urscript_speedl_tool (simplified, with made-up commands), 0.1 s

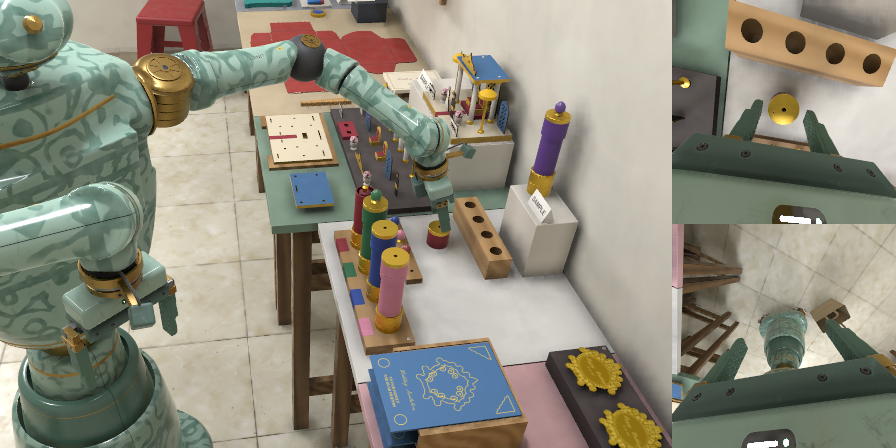R -236 657 572, 0 100 0, -66 0 -75, 110. L 256 869 1152, 26 96 4, 17 0 -99, 58. Base. Camera 941, 2 61 79, 100 -4 0

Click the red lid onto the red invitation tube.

right: speedl(in_tool([0.000, 0.000, 0.000, 0.00, 0.00, 0.00]), a=5)
right: rq_move(0)
left: speedl(in_tool([-0.024, 0.001, 0.103, 0.00, 0.00, 0.00]), a=5)
left: rq_move(121)
set_base([0.000, 0.000, 0.00])
